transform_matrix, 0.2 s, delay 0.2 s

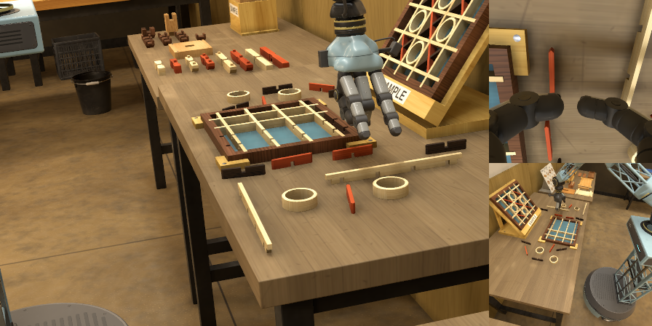R 725 -463 74, -2 -8 -100, -8 -99 8, 13, tips 0 -19 158, 30 122 160, 0 17 160, -30 124 157. Camera 141 -1736 508, 25 91 -34, 95 -30 -9
matrix: 0.997 -0.079 -0.015 0.725 -0.080 -0.994 -0.078 -0.463 -0.009 0.079 -0.997 0.074; gripper: 0.013; thumb: 0.000 -0.019 0.158; index: 0.030 0.122 0.160; middle: 0.000 0.017 0.160; ring: -0.030 0.124 0.157

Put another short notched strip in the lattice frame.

matrix: 0.997 -0.080 -0.008 0.752 -0.081 -0.993 -0.084 -0.560 -0.001 0.085 -0.996 0.049; index: 0.030 0.125 0.157
